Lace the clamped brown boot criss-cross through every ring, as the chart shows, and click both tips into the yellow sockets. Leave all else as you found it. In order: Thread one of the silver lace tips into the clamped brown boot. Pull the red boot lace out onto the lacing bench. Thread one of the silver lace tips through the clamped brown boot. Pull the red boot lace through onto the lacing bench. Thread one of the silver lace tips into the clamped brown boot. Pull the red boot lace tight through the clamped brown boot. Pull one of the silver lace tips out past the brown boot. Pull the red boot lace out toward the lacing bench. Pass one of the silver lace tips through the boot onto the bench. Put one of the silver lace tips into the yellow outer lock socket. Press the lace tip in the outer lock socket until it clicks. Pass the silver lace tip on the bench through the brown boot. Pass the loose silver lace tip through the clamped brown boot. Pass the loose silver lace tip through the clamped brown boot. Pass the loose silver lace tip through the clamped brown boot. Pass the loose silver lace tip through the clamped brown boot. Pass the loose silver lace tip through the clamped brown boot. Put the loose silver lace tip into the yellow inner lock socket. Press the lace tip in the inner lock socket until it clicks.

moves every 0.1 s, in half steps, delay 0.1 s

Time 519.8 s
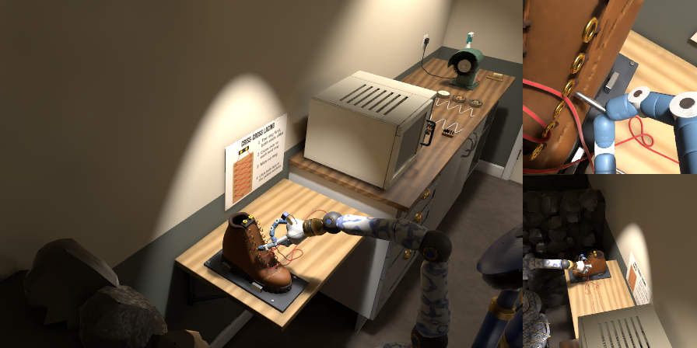C533 R518772566420554527542518589057t500408637i509500631m491499631e636722507

R494498491500502500500
R494498491
R493498489
R494498491
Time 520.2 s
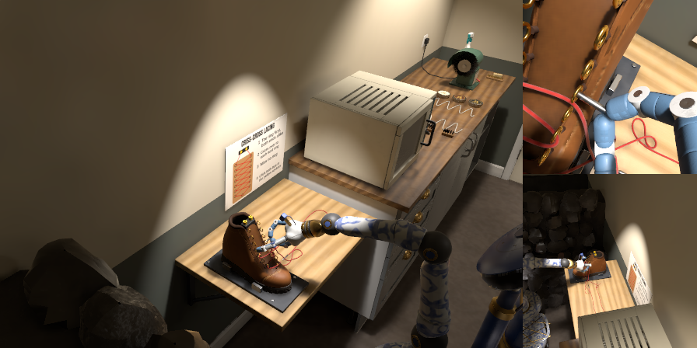C533 R517772564420553528543518588057t500408637i509500631m491499631e635722506

R494498491
R496498493
hold
hold
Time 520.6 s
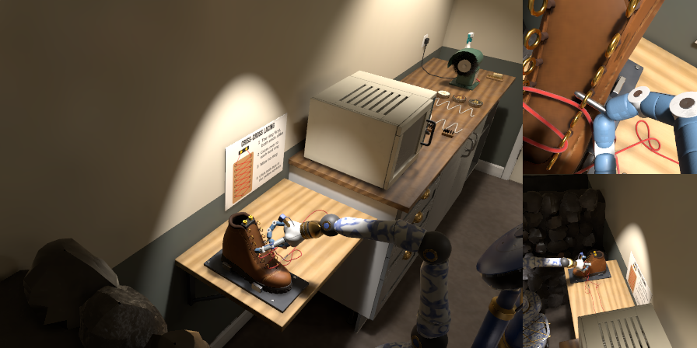C533 R516771562420553528543518588057t500408637i509500631m491499631e635722506

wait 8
R500500498495502503500
R500502498489504507500
R500502498488506509500
R500502500488506509500
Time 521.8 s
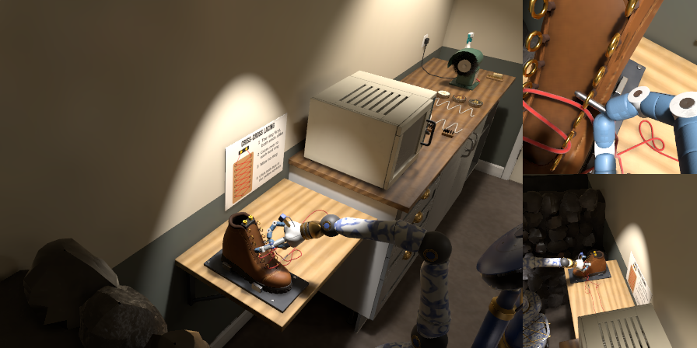C533 R516772562420553527544522587057t500408637i509500631m491499631e635722506

R500500498488508509500
R500502498486506509500
R497502497486506509500
R500502500488506509500
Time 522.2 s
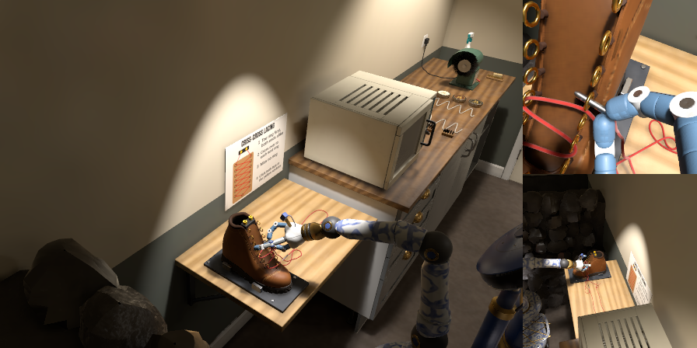C533 R515772561418550526546533582057t500408637i509500631m491499631e636722506

R500500498493504506500
R500500500
hold
hold
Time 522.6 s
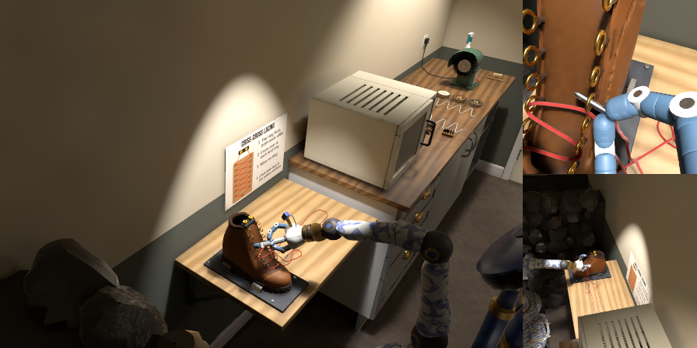C533 R515772561416548526547540579057t500408637i509500631m491500631e636722507

hold
hold
hold
R500500498499496502500t500497499i495499497m505499497
R497498497497492507500t500499500i498500499m502500499
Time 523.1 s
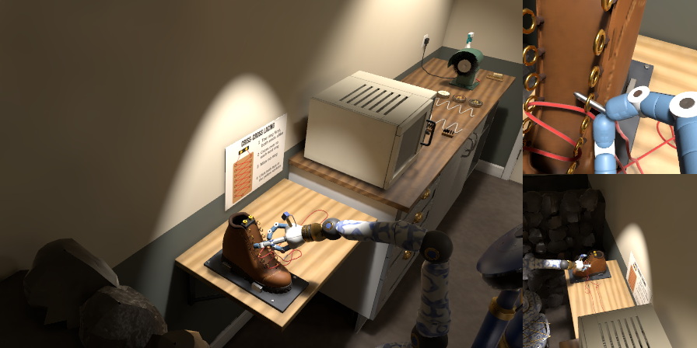C533 R515772561416548526547540579057t500408637i509500631m491499631e636722507

R499498496496488509500i501500500m499500500e518506533
R501498498496488509500i501501500m499501500
R504496501496488509500t500499500i502501500m498501500
R504494499496488509500t500499500i502502500m498502500
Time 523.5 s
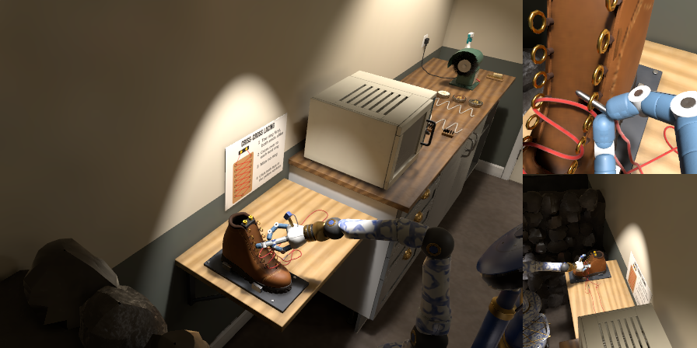C533 R515772561412544518539544581059t500407637i509500631m491500631e639723512

R508492498498492509500t500502503i507505501m493506501
R511492495499494506500t500507506i516512501m484512501
R515490494t500509508i524518513m476518512
R518488496501498498500t500509506i526518514m470521515
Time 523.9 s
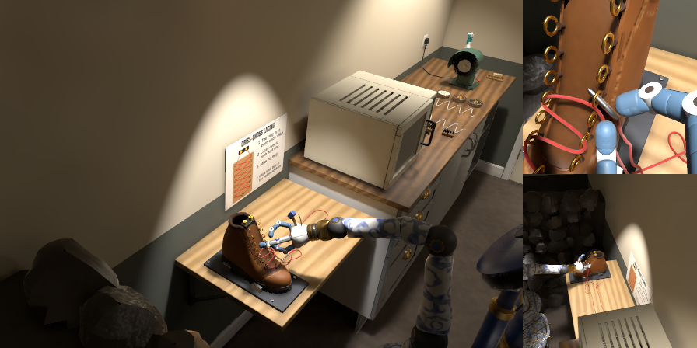C533 R517771560409540513532547582071t500410641i519507632m481507632e643724515

R517488494508500492500t500506504i533521513m469520513
R518488496515500486500t500504502i529518505m468520505
R516490498518500481500i528517501m474516501
R513490501520500481500
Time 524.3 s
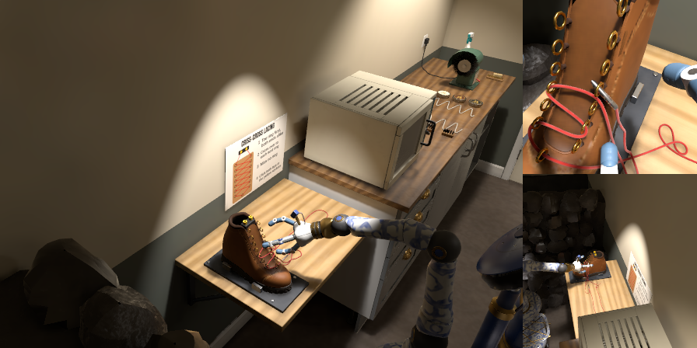C533 R521768559412544515534538586124t500417646i554531647m444531647e642722507

R511492502519498483500t500499500
R510492500519498483500t500499500i503502500
R508494500515500484500t500501500
R506494499513500487500
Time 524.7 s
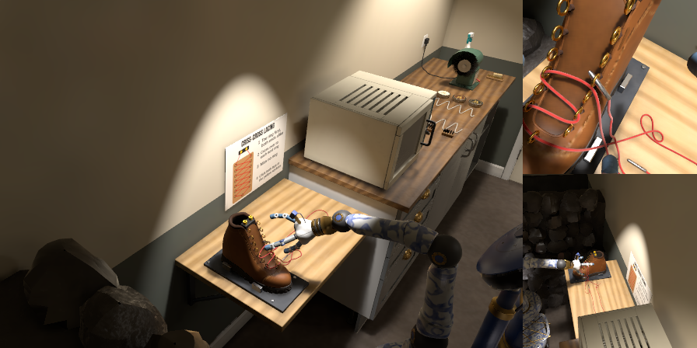C533 R523767559418552521537522590142t500416646i568539646m432539647e641721501

R504496501
R502498501503500497500
hold
hold
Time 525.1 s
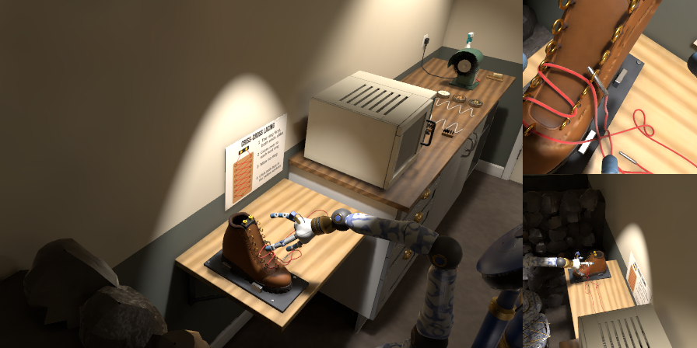C533 R524766560420555524538516591142t500418646i568539647m432539647e640721499

Rt500500499i498499500m502499500
Rt500509503i490494503m510494503
Rt500514505
Rt500514505i490494503m510494503
Rt500515504i490494502m510494502
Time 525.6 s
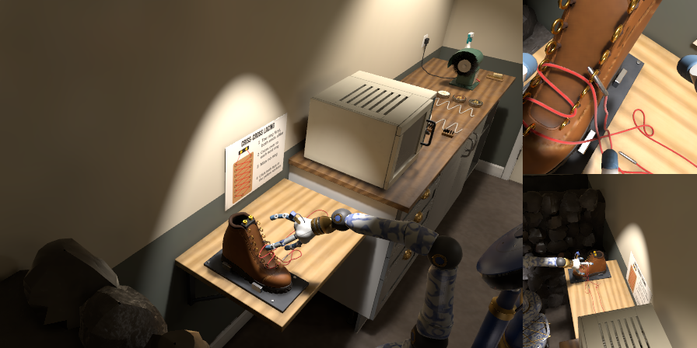C533 R524766560420555524538516591124t500428650i560534649m440534649e640721499

Rt500519502i490494502m510494502
Rt500519501i490494501m510494501
Rt500519500i490494501m510494501
Rt500519498i490494500m510494500
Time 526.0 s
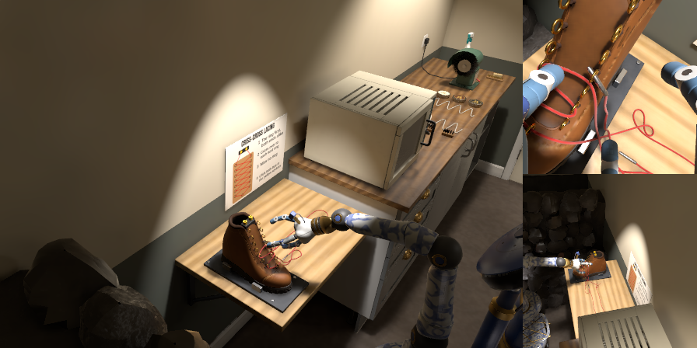C533 R524766560420555524538516591093t500449652i549528651m451528651e640721499

Rt500519497i490494500m510494500
Rt500519496i490495499m510494499
Rt500518495i490495499m510494499
Rt500511498i499500498m501500498
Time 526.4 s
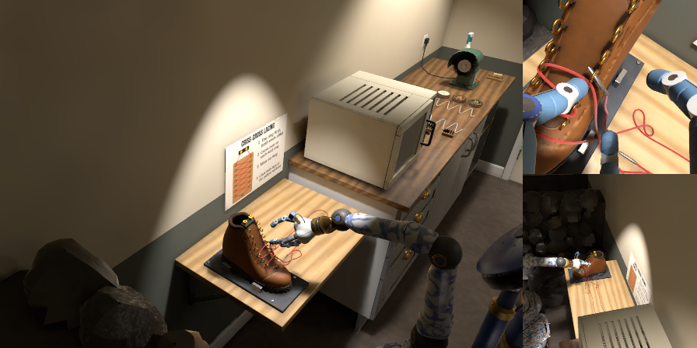C533 R524766560420555524538516591060t500472649i537521651m463521651e640721499

Rt500513496i490494498m510495498
Rt500516492i491495498m509495498
Rt500516491i490494498m510494498
Rt500516490i493496498m507496498
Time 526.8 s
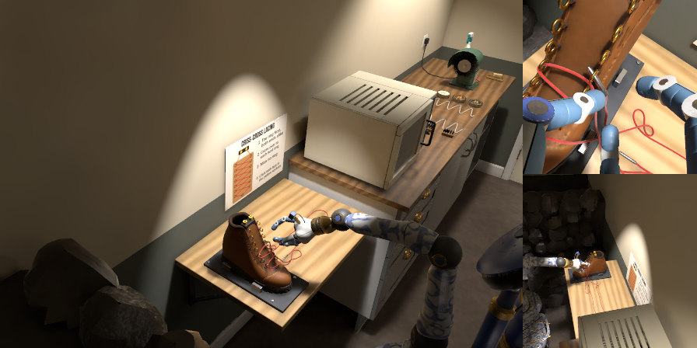C533 R524766560420555524538516591034t500490643i528516649m472516649e640721499

Rt500514489
Rt500514488
Rt500512488
Rt500510491
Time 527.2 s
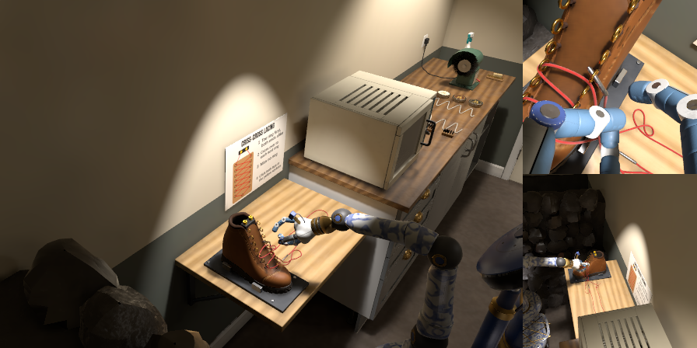C533 R524766560420555524538516591025t500508629i523513647m477513647e640721499

Rt500510489
Rt500509491
Rt500509491
Rt500507492
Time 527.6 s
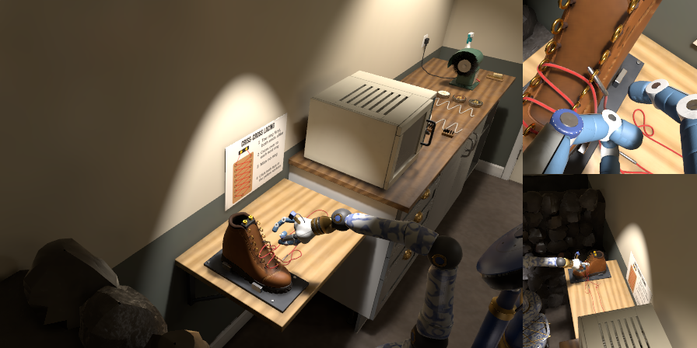C533 R524766560420555524538516591033t500520617i523513647m477513647e640721499

Rt500505494
Rt500503496
Rt500501497
hold
Rt500500498
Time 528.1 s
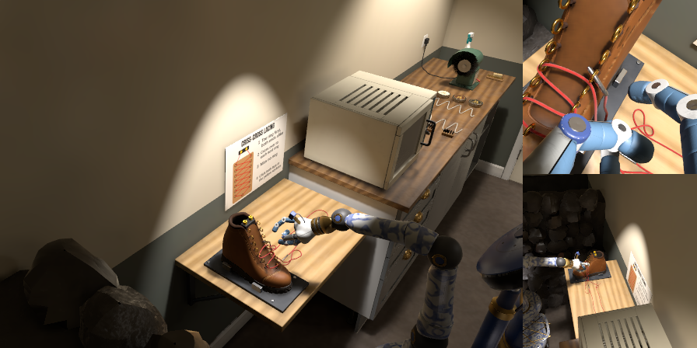C533 R524766560420555524538516591037t500527609i523513647m477513647e640721499

Rt500501497
Rt500501497
Rt500501497
Rt500501497
Rt500501497
Rt500500497
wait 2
R501500498506496499500
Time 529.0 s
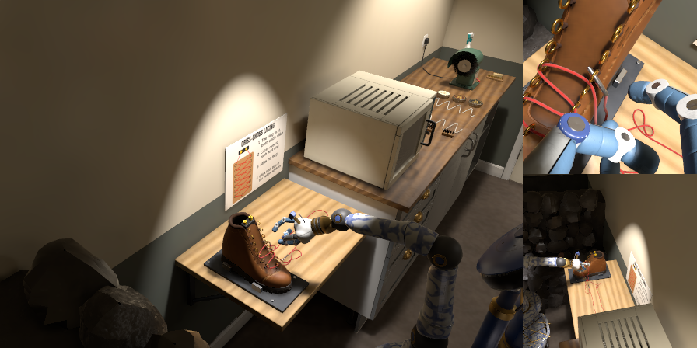C533 R524766560420555524538516591038t500528602i523513647m477513647e640721499

R505498497514490497500t500500501
R509496494525482492500
R511496493536476487500
R510500489552468484500
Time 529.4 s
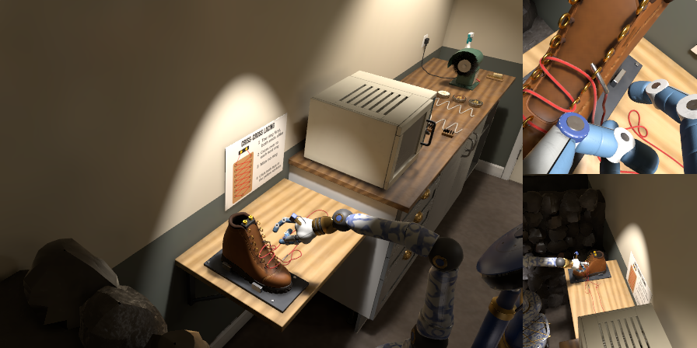C533 R525766559420555524532506595038t500528603i523513647m477513647e640721497

R507502488561460482500
R501510487569454480500
R493516489571452477500
R489520490571454477500
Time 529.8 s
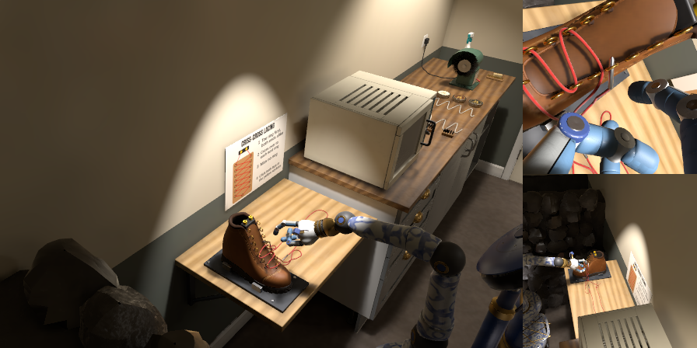C533 R526767557420554525504463593038t500528603i523513647m477513647e640720492

R489520490569456480500
R491516490561462482500
R492514492550468484500
R491512498536478487500
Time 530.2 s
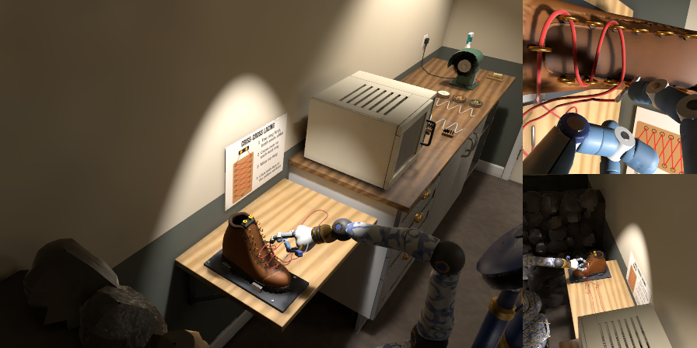C533 R524771555420554527471426561038t500528603i523513647m477513647e640720493

R490512502523486493500
R487512507511492495500
R486514509
R490508509
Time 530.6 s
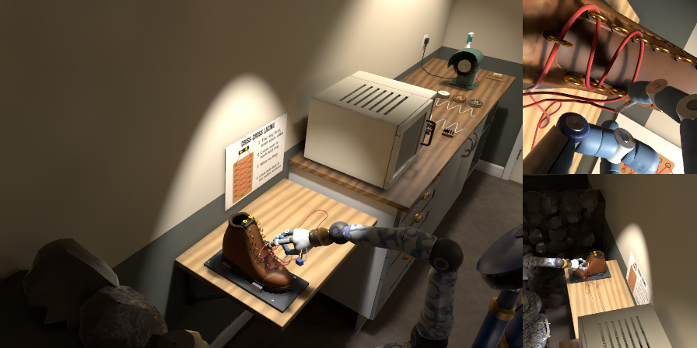C533 R522773555420554527460419542038t500528603i523513647m477513647e640721497

hold
R500500500
hold
R500500500500500502500
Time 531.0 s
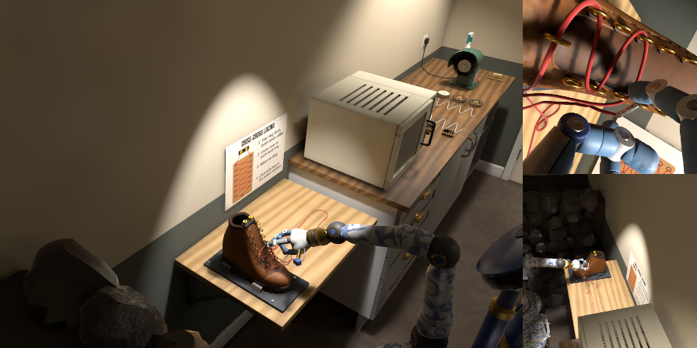C533 R521774556420554527460419542038t500528603i523513647m477513647e639721500

R498500500499498502500
R494502501499496504500
R490504502
R491506504
